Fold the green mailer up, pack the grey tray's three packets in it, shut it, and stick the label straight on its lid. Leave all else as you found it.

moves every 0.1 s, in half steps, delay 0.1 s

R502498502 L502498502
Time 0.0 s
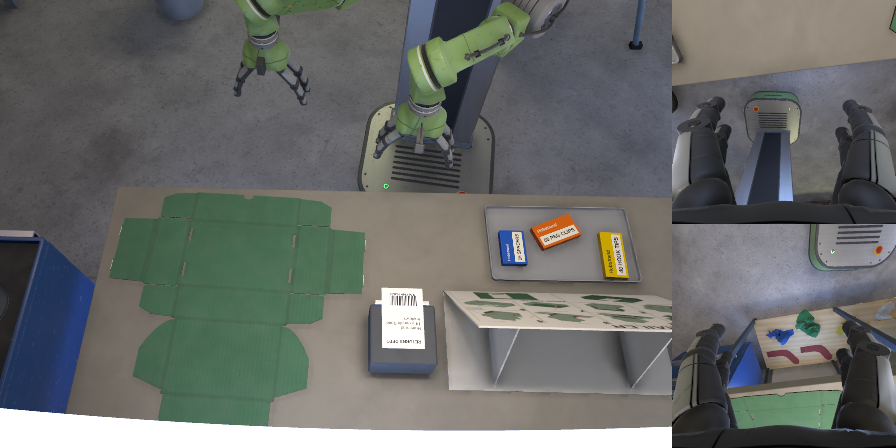C564 R459750454500600500599500484126t518426647i518574647m482574647r482426647e514711503 L535749413500600500401500516126t518574647i518426647m482426647r482574647e590701466

R502492502 L502492502
R502478502e500482500 L502478502e500482500
R502464502e500466500 L502464502e500466500
R502454502e500456500 L502456502e500458498
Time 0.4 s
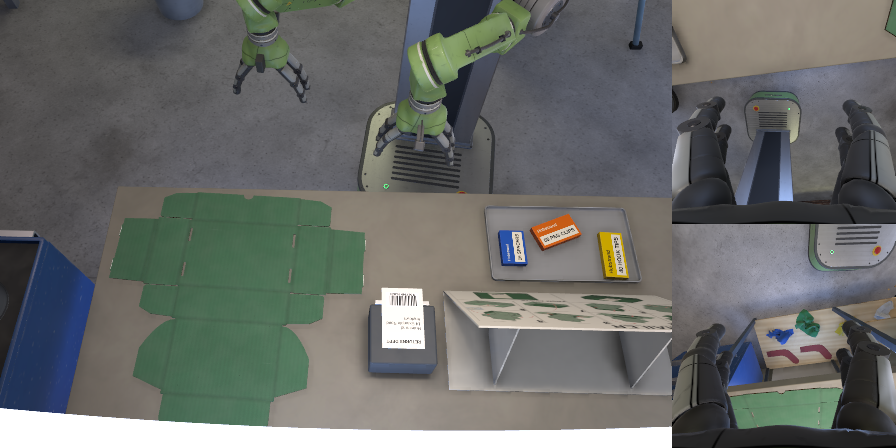C564 R459746454500600500599500484126t518426647i518574647m482574647r482426647e514709503 L535746413500600500401500516126t518574647i518426647m482426647r482574647e589700466

R502456502e500458500 L504456502e500458498
R502464502e500464500 L504464502e500462500
R502478502e500478500 L502480502e500476500
hold
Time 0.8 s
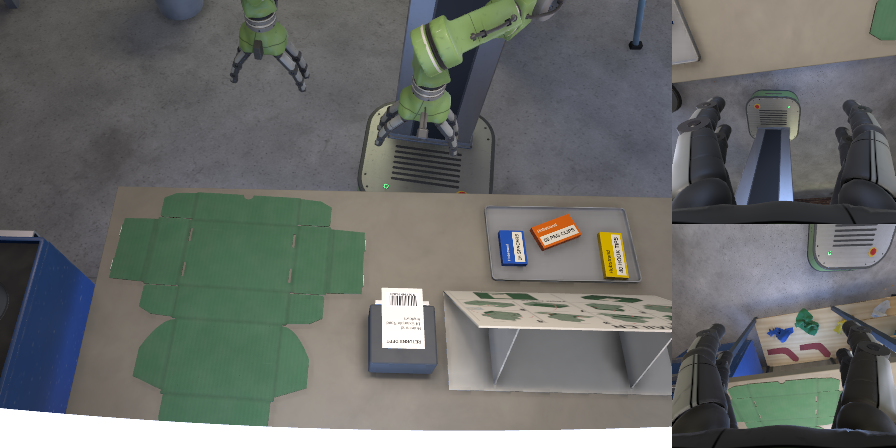C564 R459738454500600500599500484126t518426647i518574647m482574647r482426647e514700503 L535738413500600500401500516126t518574647i518426647m482426647r482574647e590691466

R502498500
L502498500
hold
hold
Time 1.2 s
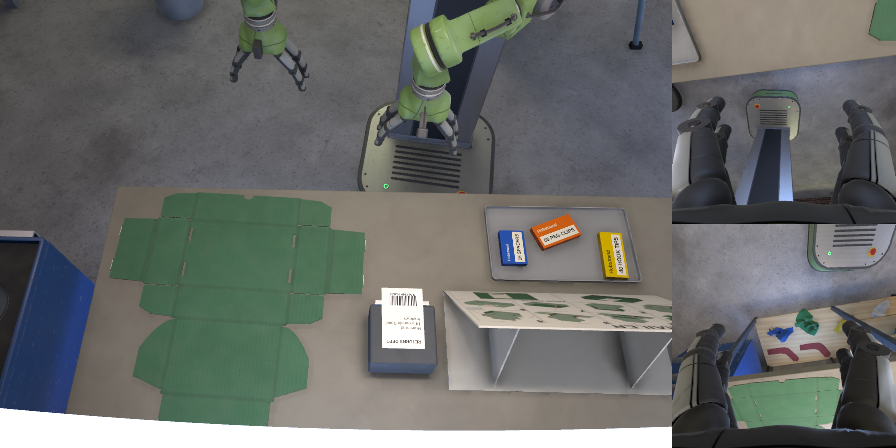C564 R459738454500600500599500484126t518426647i518574647m482574647r482426647e514699503 L535738413500600500401500516126t518574647i518426647m482426647r482574647e590690466

Lt500503499i500497499m500497499r500503499
Lt500511494i500489495m500489495r500511495
Lt500520487i500479488m500479488r500521488
Lt500523483i500476484m500476484r500524484
Lt500517486i500481486m500481486r500519486
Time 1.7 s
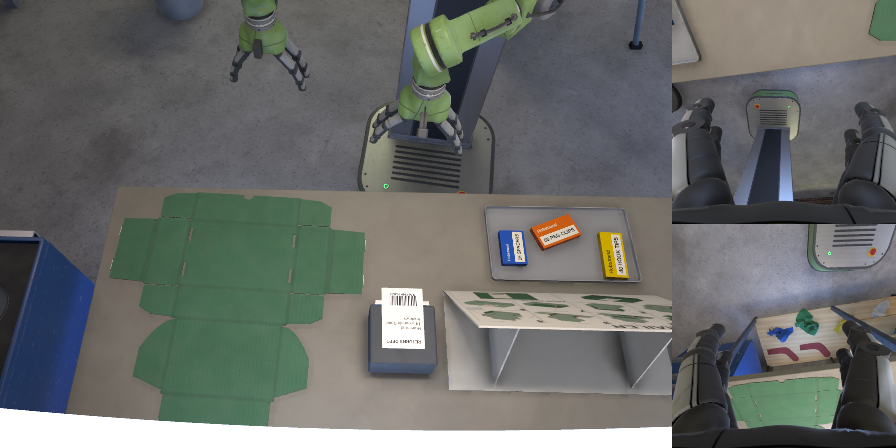C564 R459738454500600500599500484126t518426647i518574647m482574647r482426647e514699503 L535738413500600500401500516126t518589638i518412640m482412640r482588640e590690466

hold
hold
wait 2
Rt500497499i500503499m500503499r500497499
Rt500489494i500511494m500511494r500489494
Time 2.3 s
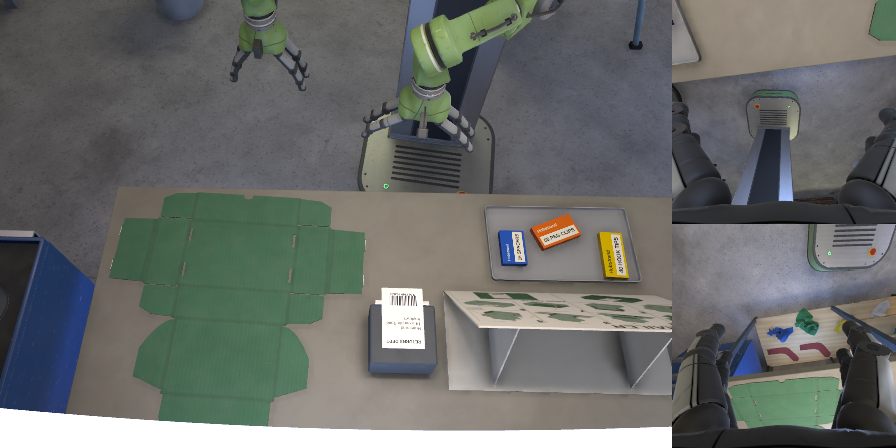C564 R459738454500600500599500484126t518426647i518574647m482574647r482426647e514699503 L535738413500600500401500516126t518601627i518398629m482398629r482602629e590690466

Rt500480487i500521488m500521488r500479488
Rt500477483i500524484m500524484r500476484
Rt500483486i500519487m500519487r500481487
hold
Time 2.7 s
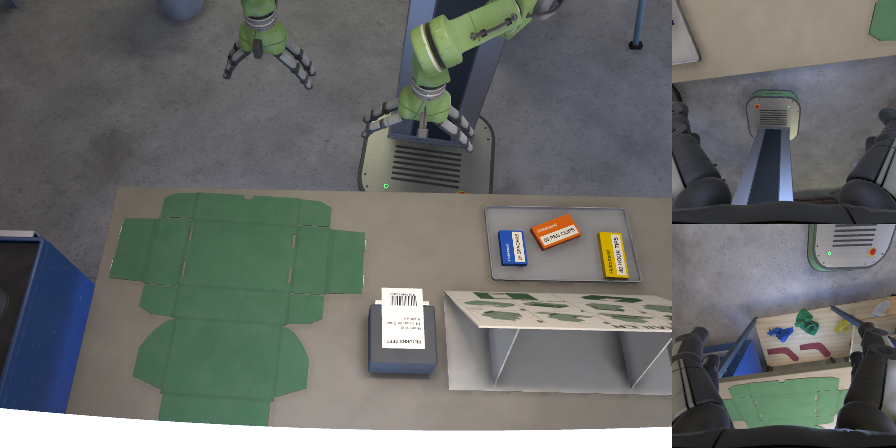C564 R459738454500600500599500484126t518407635i518592637m482592637r482408637e514699503 L535738413500600500401500516126t518601627i518398629m482398629r482602628e590690466

Ri500505496m500505496r500495496
hold
Rt500501501i500499500m500499500r500501500 Lt500498501i500501501m500501501r500499501
R508498490i500498501m500498501r500502501 L516500493498488500500i500502502m500502502r500498502
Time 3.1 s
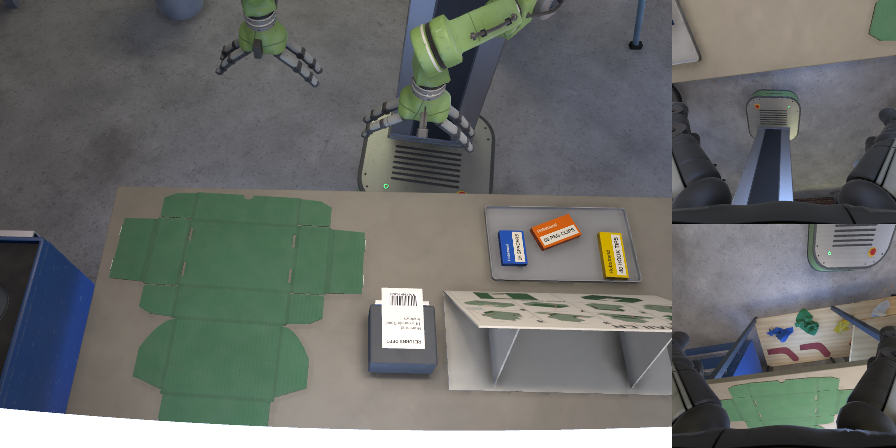C564 R459738454500600500599500484126t518399627i518602629m482602629r482398629e514699503 L535738413500600500401500516126t518601627i518398629m482398629r482602628e590690466

R515498473498500500500t500507505i500490508m500490508r500510508 L535500483496472502500t500493505i500511508m500511508r500489508
R526498453496500502500t500503502i500497502m500497502r500503502 L563498472496464502500t500497502i500503502m500503502r500497502
R538500437t500504503i500494503m500494503r500506503 L585498465496464502500t500495505i500504502m500504502r500496502
R546498428498500500500t500505504i500493503m500493503r500507503 L595500463496462502500t500496504i500502500m500502500r500498500
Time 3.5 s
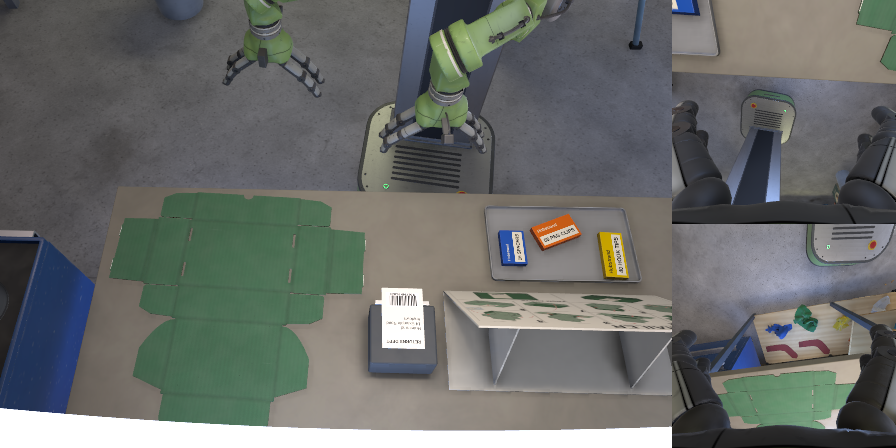C564 R463738446499600499599500484126t518403631i518596634m482596634r482404634e513699502 L545738408499600498400499496126t518596630i518404633m482404633r482596633e594692467

R552498428496500500500t500506505i500496501m500496501r500504501 L599500467498462500500t500495505i500504502m500504502r500496502
R556498430t500510508i500496503m500496503r500504503 L597498473498462500500t500494504i500509505m500509505r500491505
R560498432496500500500t500505504i500494504m500494504r500506504 L597500479496462500500t500494504i500505503m500505503r500495503
R564498436496500500500t500508506i500490507m500490507r500510507 L598500485496464502500t500490507i500509506m500509506r500491506
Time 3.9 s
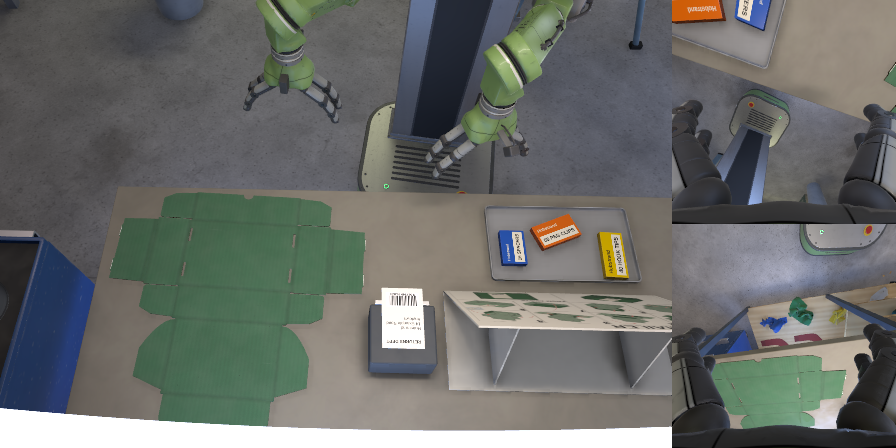C564 R474738430499600498599501484126t518412637i518590636m482590636r482410636e512698496 L566738401498600495406497467126t518590636i518410636m482410636r482590636e603694468

R568498440496500500500i500494504m500494504r500506504 L596498489496464502500t500491507
R574498444496500500500t500510506i500492506m500492506r500508506 L582500493496462502500t500490507i500510507m500510507r500490507
R580498447494500498500t500504503i500496503m500496503r500504503 L562500498496462502500t500497501i500507504m500507504r500493504
R585500459t500508504i500491505m500491505r500509505 L536500501498444502500t500502498i500501500m500501500r500499500
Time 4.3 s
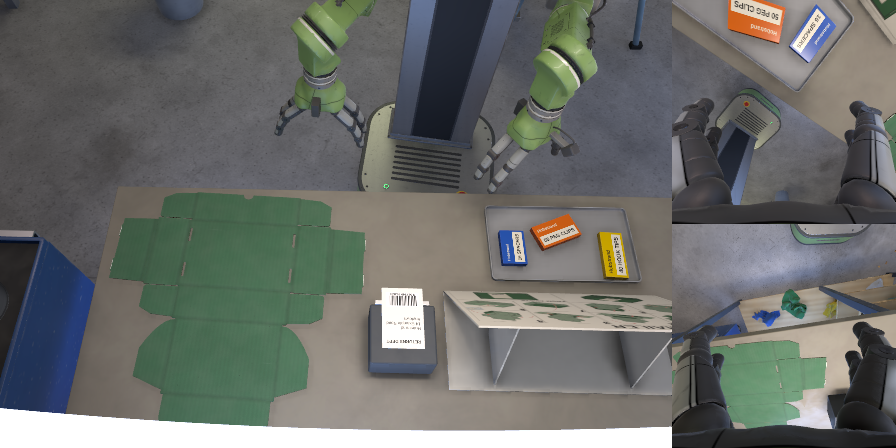C564 R489738416498600496599501484126t518420643i518582642m482582642r482418642e514696490 L584738398497600492419493442126t518579644i518418642m482418642r482582642e610697473

R589498473496498500500t500507503e520506491 L512500502502418506500t500498501i500503502m500503502r500497502e502506500
R592500485496498500500t500502502 L500498502502404508500t500492504i500503502m500503502r500497502
R592500491t500500501i500496501m500496501r500504501 L500498502502402508500i500509504m500509504r500491504
R580498495496500498500t500501500 L500498502502402508500t500490503i500518506m500518506r500482506
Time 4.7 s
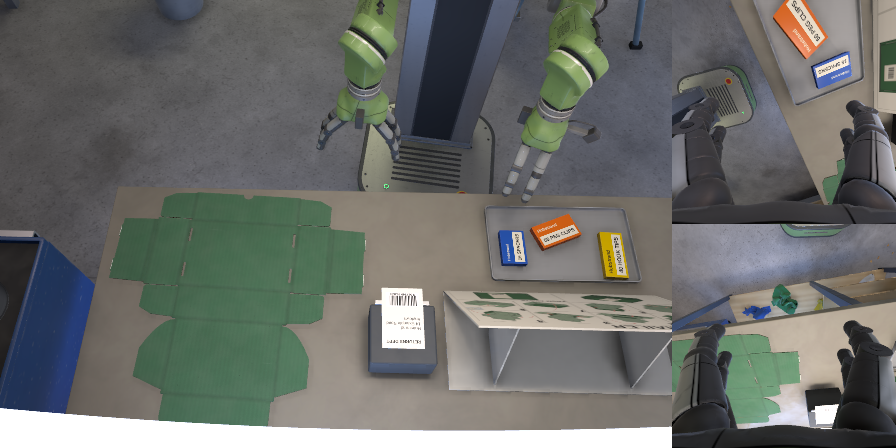C564 R509738410498600493599501484126t518425646i518574646m482574646r482426646e518697488 L587738398498600491468491406126t518575646i518422644m482422644r482578644e612699474

R560498498t500502500i500497501m500497501r500503501 L500500502502400508500t500505498i500499500m500499500r500501500
R534498501t500507502i500489503m500489503r500511503 L500500502502400508500t500503500i500499500m500499500r500501500
R512500502t500501500i500499500m500499500r500501500 L500498502500400508500t500502500i500497499m500497499r500503499
R502500502i500502499m500502499r500498499 L500498502500400508500t500495502i500511503m500511503r500489503e498506498
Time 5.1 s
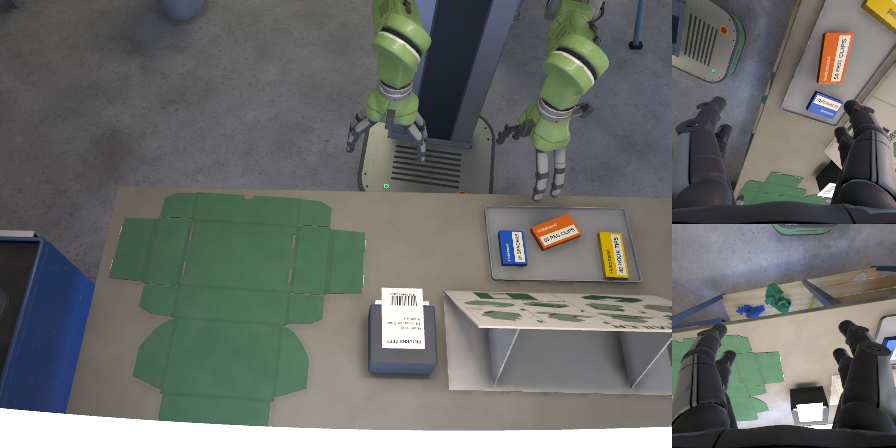C564 R520738409498600492599500484122t518429648i518567648m482567648r482433648e521697489 L588738398498600491542493410126t518575646i518427646m482427646r482573646e611703472

Rt500498499 L498498502502402510500t500482504i500530505m500530505r500470505
L500500502502402510500t500499499i500499499m500499499r500501499e500500496
L502500502502402508500t500504498i500490497m500490497r500510497
L500498502502430506500e500500496
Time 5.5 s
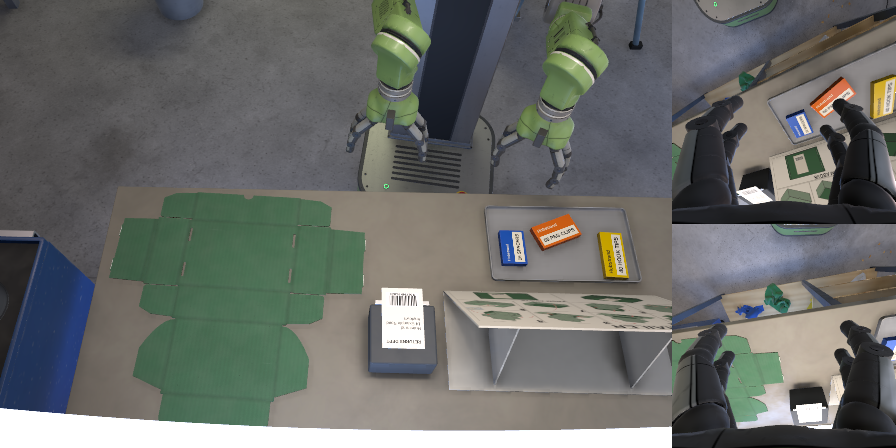C564 R520738409499600492599500484126t518428647i518571647m482571647r482429647e521696489 L588738398498600491593498463110t518566648i518441650m482441650r482559650e611705472

Re500506498 L500498502500470502500
L500500502
hold
hold
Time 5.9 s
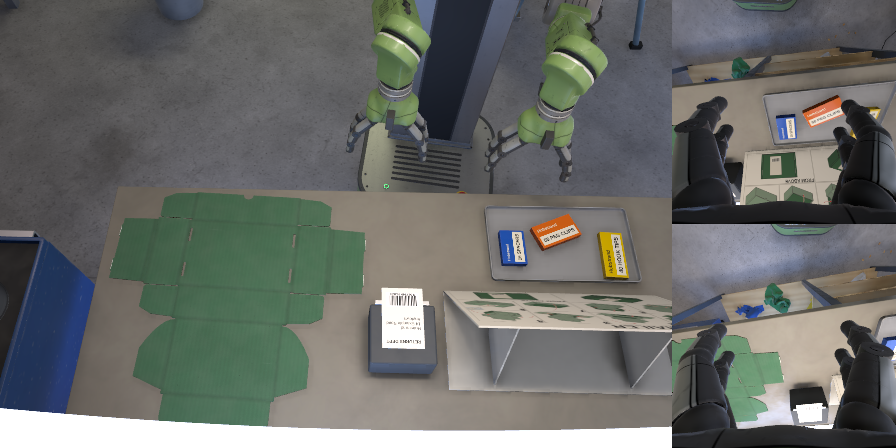C564 R520738409499600492599500484126t518428647i518571646m482571646r482429646e521697489 L587738398499600491599500485126t518572646i518428647m482428647r482572647e611705471

hold
hold
R500498504 L502498504
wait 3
B500499500
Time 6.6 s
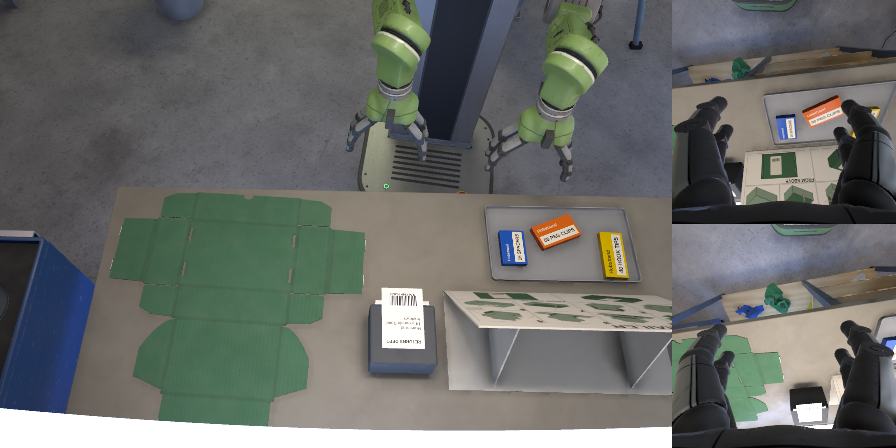C564 R520738410499600492599500484126t518428647i518571646m482571646r482429646e521697489 L588738399499600491599500484126t518572646i518428646m482428646r482572646e611705472

L500498502 B501495501
B502488502
B503480503
L492498502 B503473504
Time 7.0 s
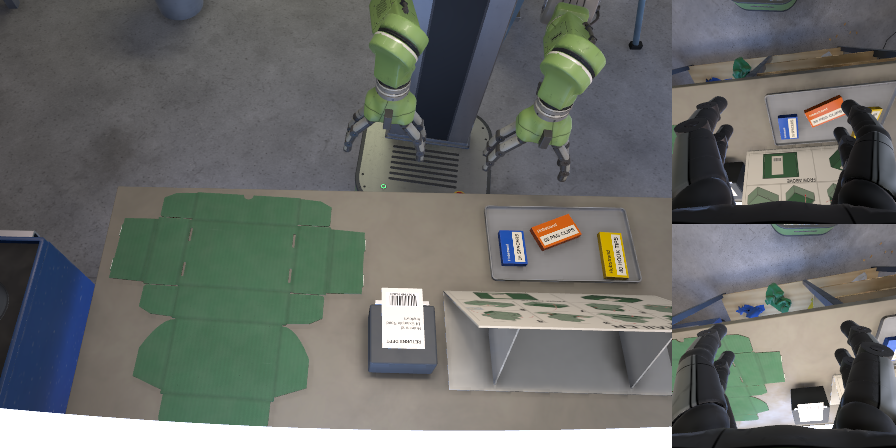C564 R518738409498600492599500485126t518428647i518571646m482571646r482429646e519697489 L586738399498600491599500485126t518572646i518428646m482428646r482572646e609705472

B504466506
B505460507
B507454508
B507449508
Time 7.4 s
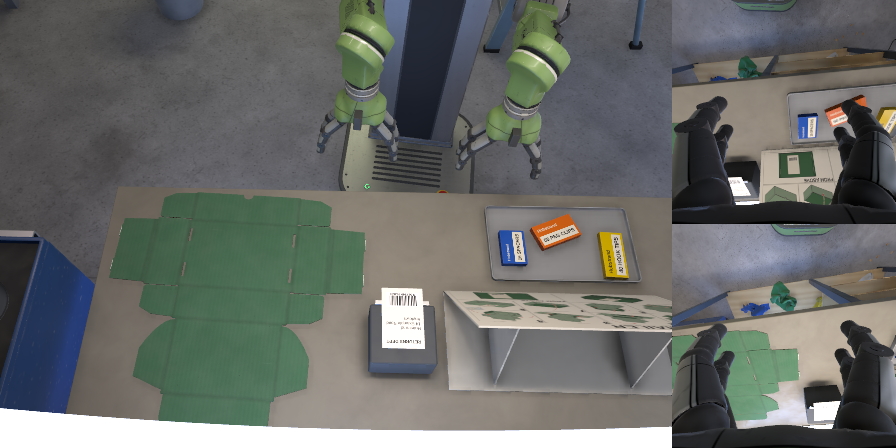C564 R503738409499600492599500486126t518428647i518571646m482571646r482429646e505697489 L571738400499600491599500486126t518572646i518428646m482428646r482572646e595705473

B508444509
B508441510
B509438510
B509436510
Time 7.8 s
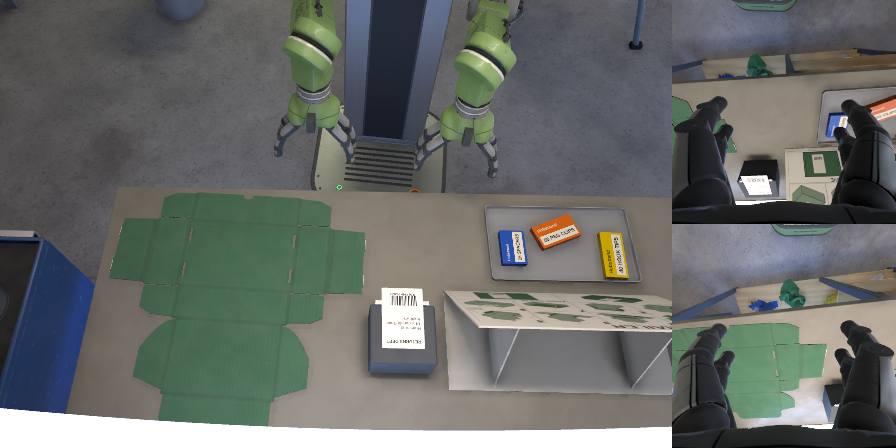C564 R482738407499600492599500489126t518428647i518571646m482571646r482429646e482697487 L550738400499600491599500489126t518572646i518428646m482428646r482572646e572705474

B509435511
B509435511
B509435511
B509437511
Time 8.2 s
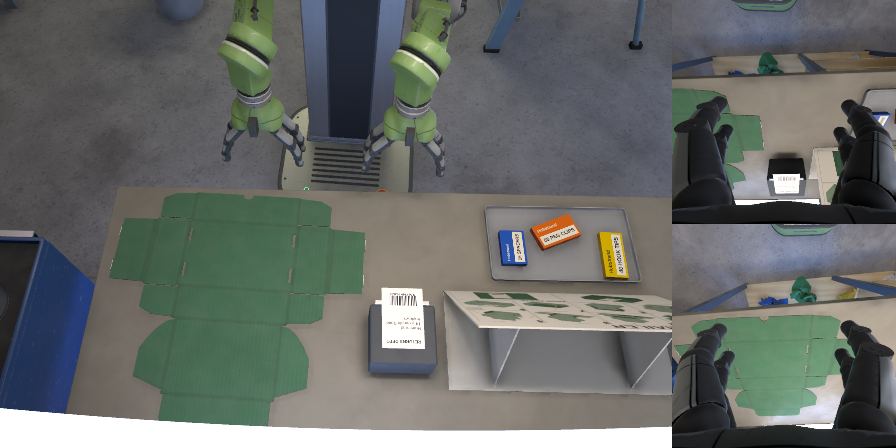C564 R456738405499600492600500493126t518428647i518571646m482571646r482429646e454697484 L524738400499600491600500492126t518572646i518428646m482428646r482572646e545705474

B508439510
B508443509
B507446509
B507451509
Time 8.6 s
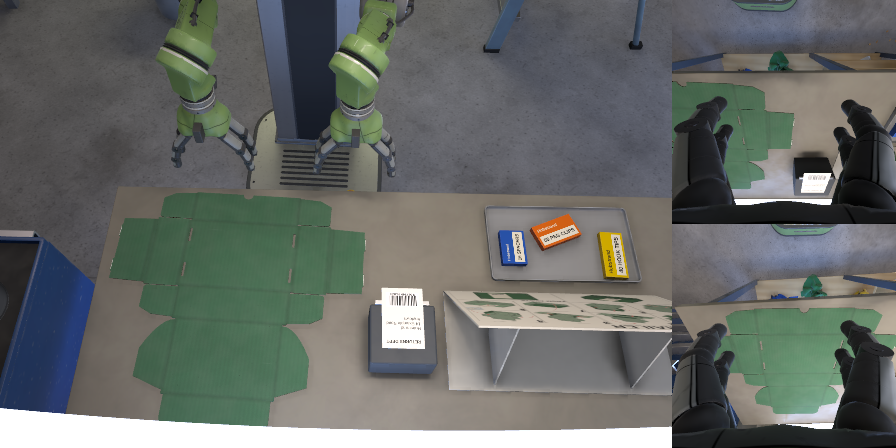C564 R433738402500600492600500496126t518428647i518571646m482571646r482429646e428697481 L501738399500600491600500495126t518572646i518428646m482428646r482572646e519705474

B506456507
B505463506
B504469505
B503476504
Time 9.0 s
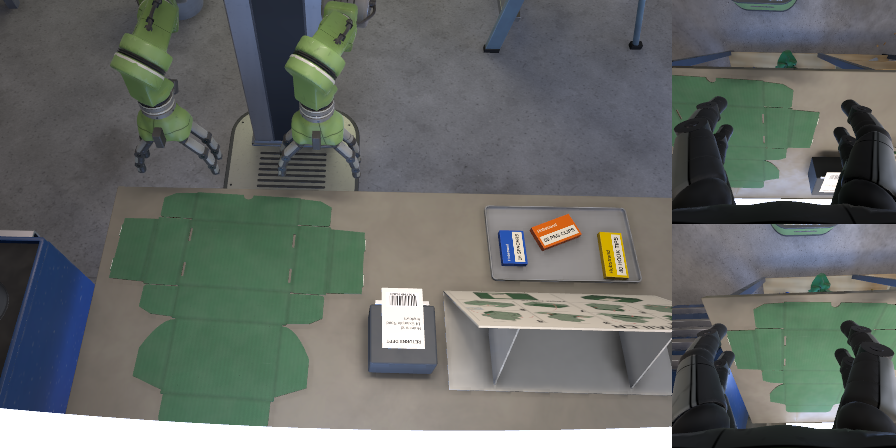C564 R417738399500600492600500498126t518428647i518571646m482571646r482429646e409697479 L485738398500600491600500498126t518572646i518428646m482428646r482572646e501705473

B502484503
B501491502
hold
hold
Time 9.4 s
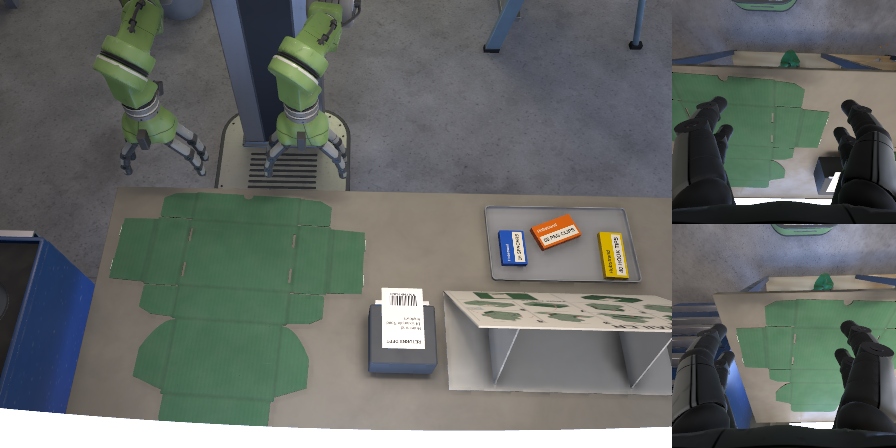C564 R412738399500600492600500499126t518428647i518571646m482571646r482429646e402697477 L480738397500600491600500498126t518572646i518428646m482428646r482572646e494705473

hold
hold
hold
hold
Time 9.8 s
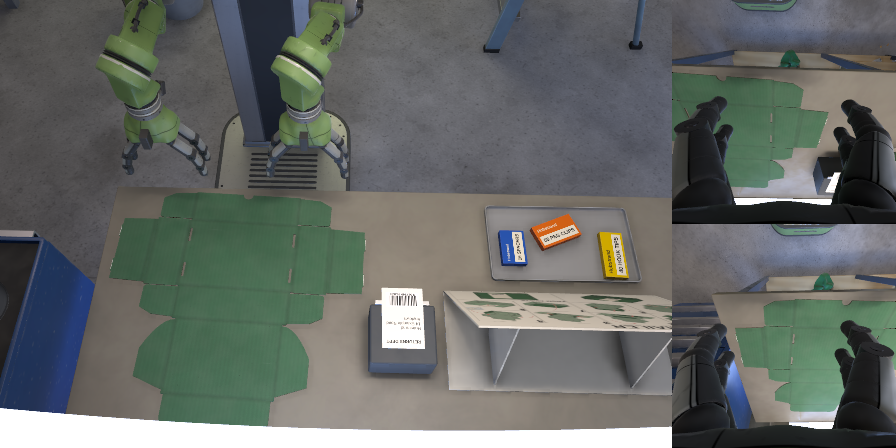C564 R413738399500600492600500498126t518428647i518571646m482571646r482429646e402697477 L481738397500600491600500498126t518572646i518428646m482428646r482572646e493705473

R499516464492500498500 L495514462492500502500
R502532428484500497500 L492530424482500503500
R501538412482502497500 L491538406478498505500
R501538410482502497500 L489538406478498505500
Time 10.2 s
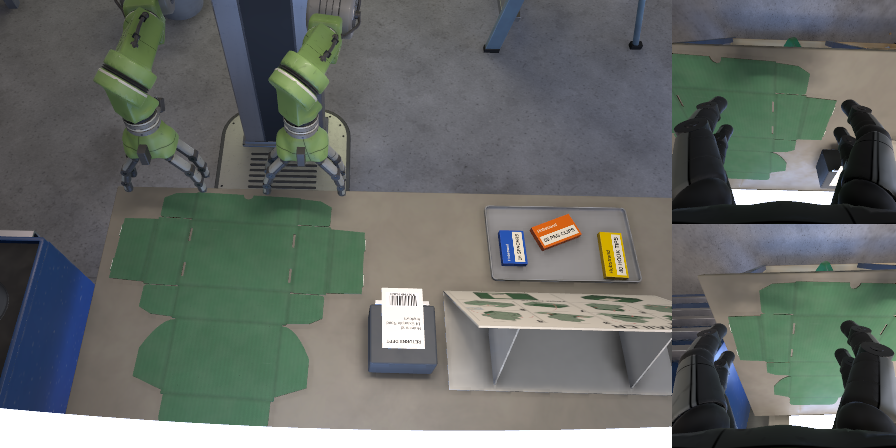C564 R412742389502599485600498498126t518428647i518571646m482571646r482429646e402699473 L479742387499599484600501498126t518572646i518428646m482428646r482572646e493708468

R501536412480502497500 L489536408476500505500
R499536414478500497500 L489536410476500505500
R499536416478500497500 L489536412476498505500
R501536414480502495500 L489536412476498505500
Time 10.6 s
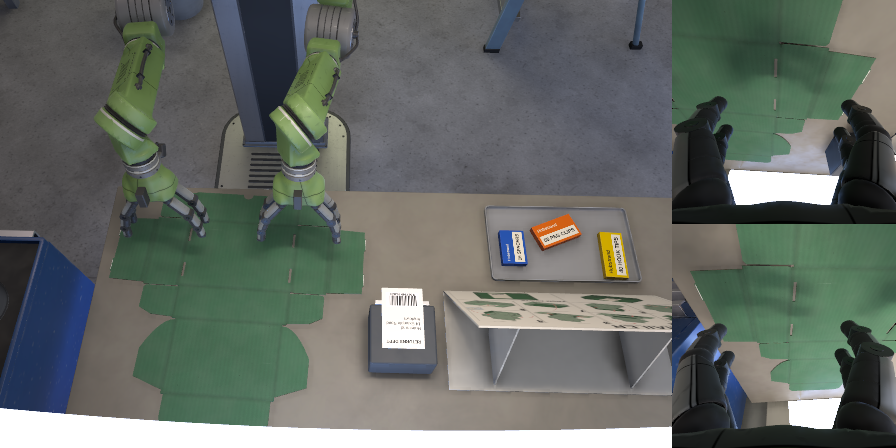C564 R412751368504596472600495498126t518428647i518571646m482571646r482429646e402703463 L477751365496595469600504499126t518572646i518428646m482428646r482572646e492712460

R501536412480502495500 L489536410476500505500
R501536414478502497500 L489536408476500505500
R500536424480500499500 L491538418478500505500
R500536440484500499500 L492536432480500505500
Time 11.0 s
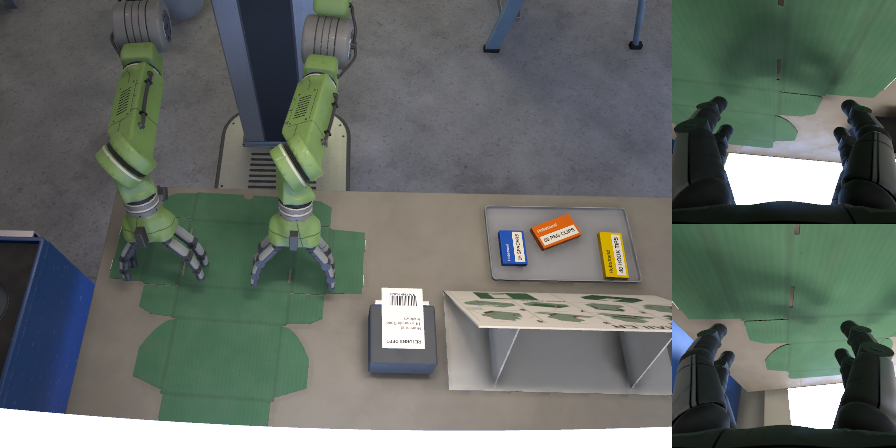C564 R413760349506591460600492498126t518428647i518571646m482571646r482429646e403703453 L474759345493589455600507498126t518572646i518428646m482428646r482572646e491710451

R501534468490502498500 L495536462486498502500
R502532494 L500534490
R501520516 L500524514
R501510530 L503510530
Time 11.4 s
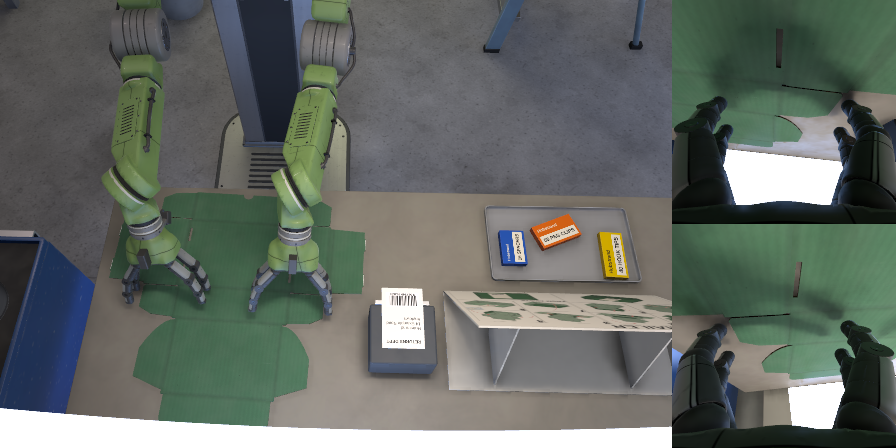C564 R413767343507589455600491498126t518428647i518571646m482571646r482429646e403703448 L473767338492585449600509498126t518572646i518428646m482428646r482572646e490709447

R501506546504498498500 L502504550506502502500
R502504558512498496500t501501500 L502504564516502503500
R500504562516500493500 L502504568520502503500
R500504564516500493500t502502500 L502504570520502503500t501499501
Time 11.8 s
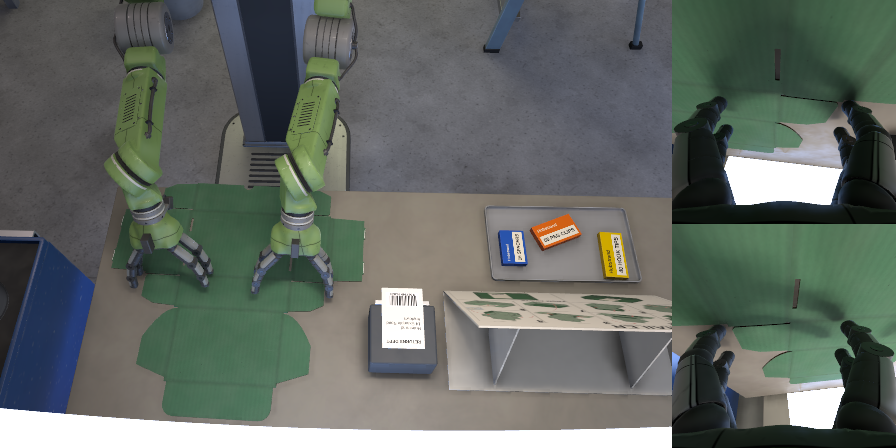C564 R413767353508591459600490499126t517427646i518572646m482571646r482429646e402706455 L474767349491588454600509498126t518573646i518428646m482428646r482572646e491713453

R500504564516498495500 L502504570520502505500t501498501
R500504566516498495500 L502504572520502505500
R500504564516500493500t502502501 L502504572522502505500t502497501
R500504562514500494500 L500504570520500505500
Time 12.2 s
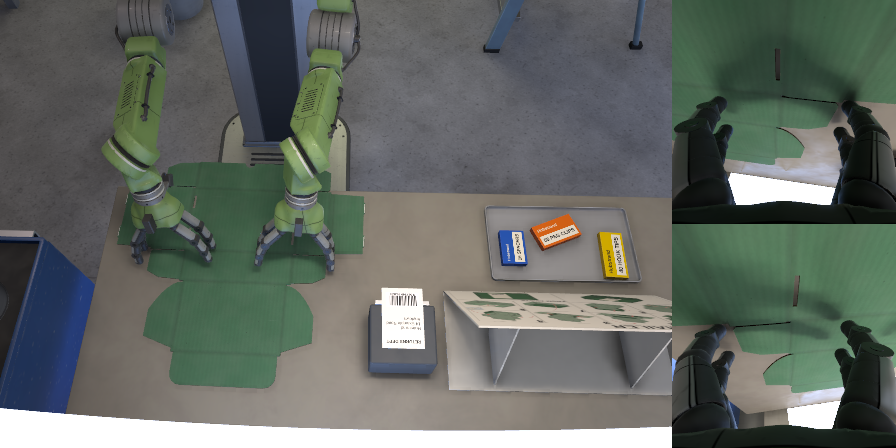C564 R413767366511594469599488499126t518427646i518571646m482571646r482429646e401708462 L474767363488594467599512497126t517573646i518428646m482428646r482572646e492715460

R500504550t502503501 L500504558514500504500
R501504536 L499506542
R501504522504500496500t501503501 L501504524
hold
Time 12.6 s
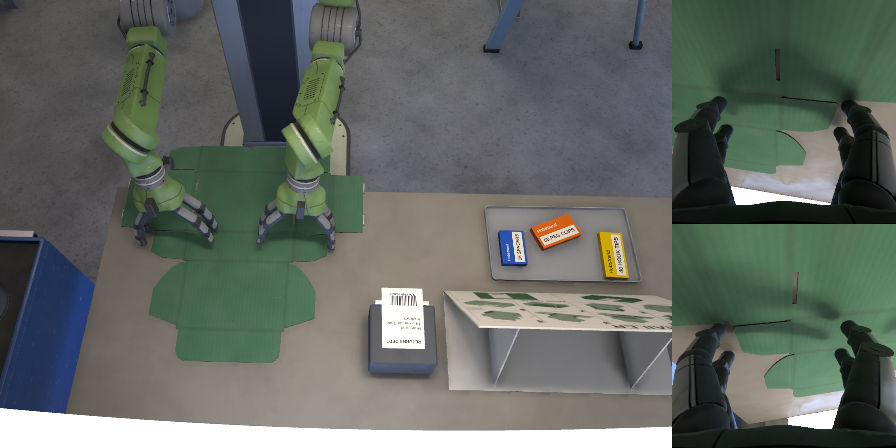C564 R413767375512596473599487499126t519428646i518572646m482571646r482429646e401709469 L475767374487596474599513498126t518572647i518428646m482428646r482572646e493717466

R500506504
Rt501502501
R500502504500502498500 L498502504t501496500i500503500m500503500r500497500
R500486512494502500500t501502502 L492488504506500500500t500496501i500506502m500506502r500494502
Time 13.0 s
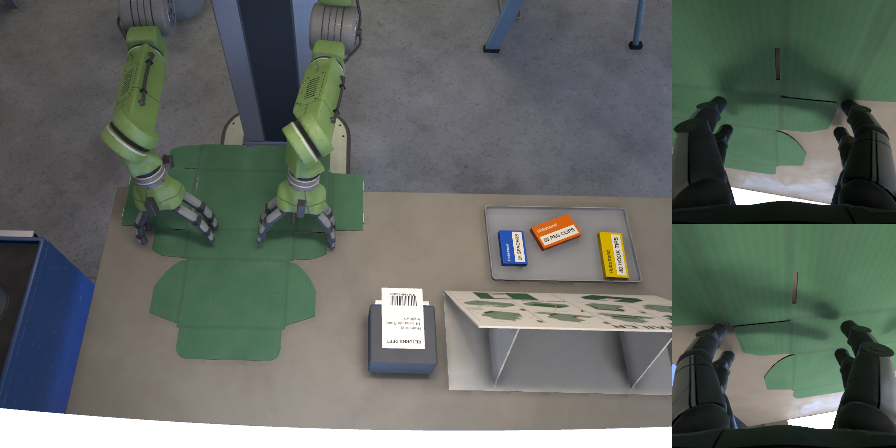C564 R413767376512596474599487498126t519428646i518572646m482571646r482429646e401709469 L475767374487596474599513498126t519572647i518428646m482428646r482572646e493717466

R499468526490502502500 L488474504512500498500t500487503i500518504m500518504r500481504
R500474554488502504500t499500500 L490476508512500498500t499486503i500521504m500521504r500479504
R501492584486500504500t499499499 L495490516510500496500t500488502i500519503m500519503r500481503
R501504600486500504500t499498499 L497502520508502496500t500507498i500491497m500491497r500509497
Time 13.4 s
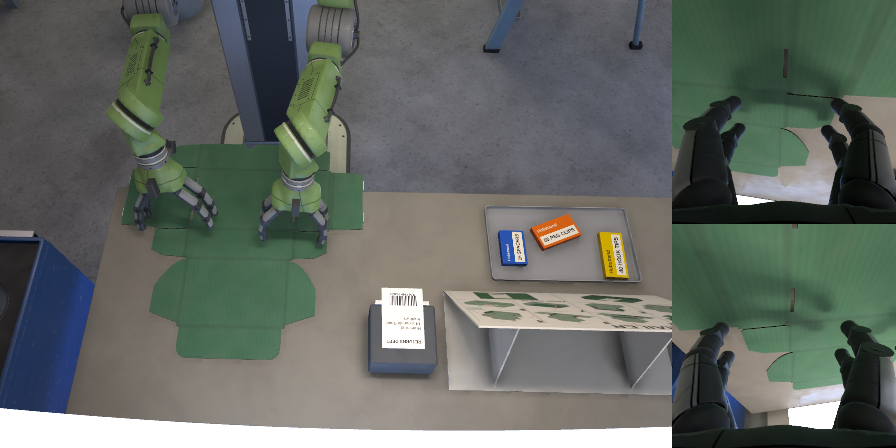C564 R413763384509594467599490498126t519430648i518572646m482571646r482429646e401710478 L473764376489598482599511499096t518558649i518446650m482446650r482553650e492715463

R501506600486502504500 L495502520508502496500t500505497i500491496m500491496r500509496
R501508598486502504500 L495504518508500494500t500503497
R501508598486500504500 L497506518508500494500t500493499i500501498m500501498r500499498
R501508598488500506500 L497508518508500496500t500491499i500503499m500503499r500497499
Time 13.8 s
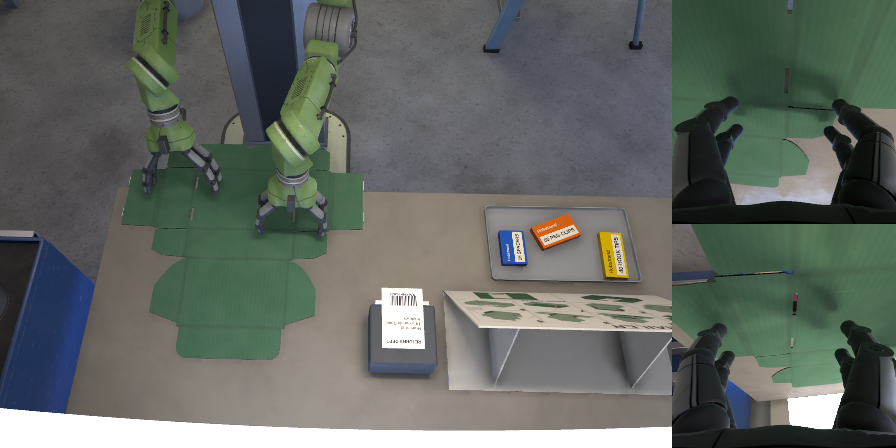C564 R413764405506590457600493498126t518428647i518572646m482571646r482429646e398712505 L472765380493599487600507499105t519561647i518441647m482441647r482559647e491715463

R501508600488500506500e460492609 L495506520508500496500t500491500i500506500m500506500r500494500e498498500
R501508600486500504500e445494604 L495504520508500496500t500496500i500510500m500510500e496492500
R501510600486502504500 L497504520508500494500t500494500i500507500m500507500r500493500e496494500
R501516594488502504500 L497504518508500494500t500494500r500490500
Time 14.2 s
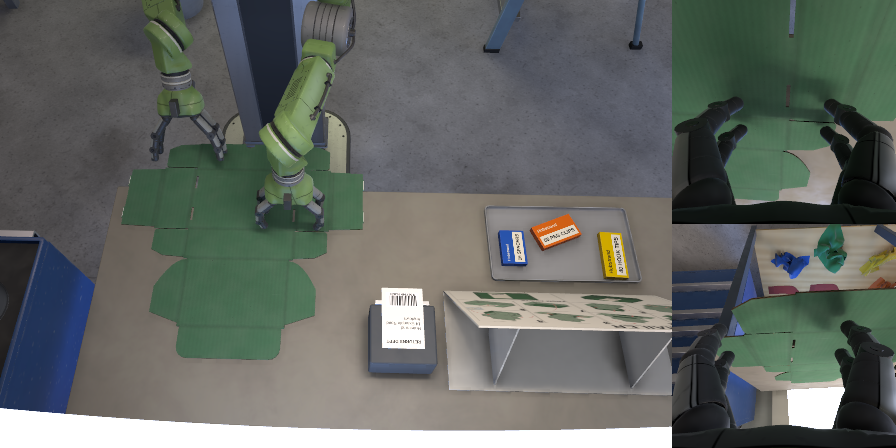C564 R414765426502586448600497498126t518428647i518572646m482571646r482429646e389710529 L471766384496600493600504499088t519552647i518448647m482448647r482554647e490714463

R501524582490500504500 L495506518508502496500t500493500i500505500m500505500r500488500
R502544560492500502500 L497508518508502496500t500494500i500505500m500505500r500495500
R501562536 L499512516506500496500t500494500i500505500m500505500r500495500
R500562510 L498526510t500501500i500505500m500505500
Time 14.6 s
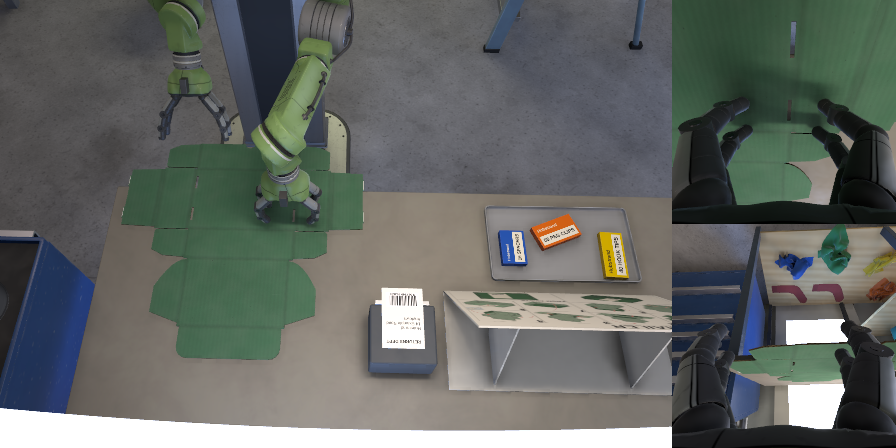C564 R414773441499582443600499498126t518428647i518572646m482572646r482429646e370703537 L470768388500600499600500498075t519544647i518454647m482454647r482544647e489713463

R502550490 L500534504502500500500t500501500i500505500m500505500
R503536472 L504528502t500498500r500496500
R503520458 Lt500490499i500511500m500511500r500487499
R501492468 Lt500482498i500522498m500522497r500477497
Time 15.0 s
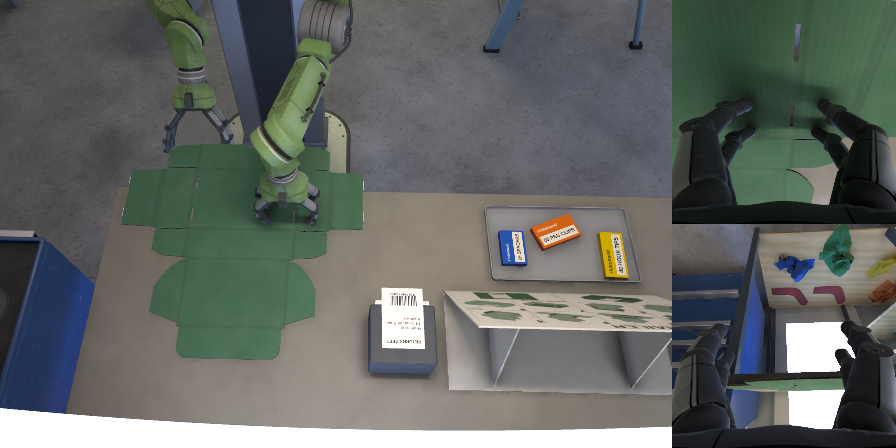C564 R414783438499582442600499498126t518428647i518572646m482572646r482429646e373707536 L470770389500600499600500498071t519544647i518457646m482457646r482543646e489714463

R502468488 Lt500478496i500531495m500531494r500468494
R502454496502500500500 Lt500486498i500524497m500522497r500482497
R502450496506500500500 Lt500494500i500510500m500502501r500500501
R502450492512500500500 Lt500502501i500494503m500489503r500512503
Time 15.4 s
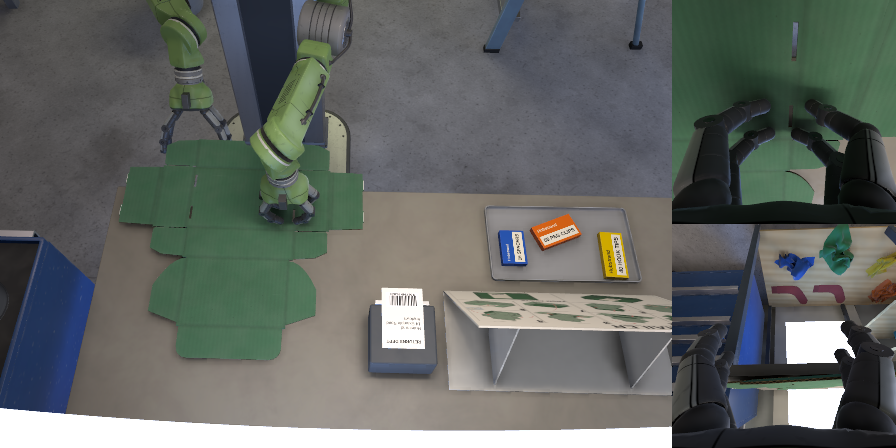C564 R413776436499582443600500498126t518428647i518572646m482571647r482429646e377707536 L470770388501600500600499498035t519529644i518479642m482483642r482516642e489714462

R504450486516502499500m500501500 Lt500505502i500489504m500485504r500514503
R503452478516502499500 Lt500507501i500487504m500483504r500512502
R503454470516502497500m500503499 Lt500508502i500486505m500483504r500510502
R503460464518502497500m500504499 L502524508i500485504m500483504r500509501
